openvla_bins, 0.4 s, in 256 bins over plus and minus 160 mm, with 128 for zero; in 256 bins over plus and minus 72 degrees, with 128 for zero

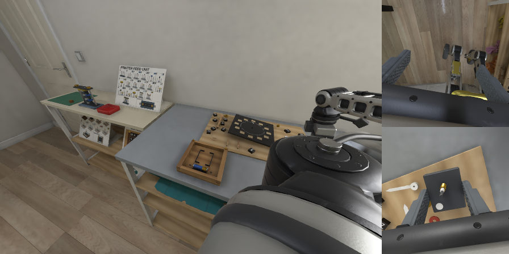R 503 82 520, 18 86 47, -48 50 -72, 55. L -425 142 -9, 0 83 56, 66 -42 62, 110. Base. Head -49 34. Camera 429, 0 -82 -57

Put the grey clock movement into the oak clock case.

122 89 101 128 130 129 104 128 128 128 128 128 128 255 128 128 128 128 128
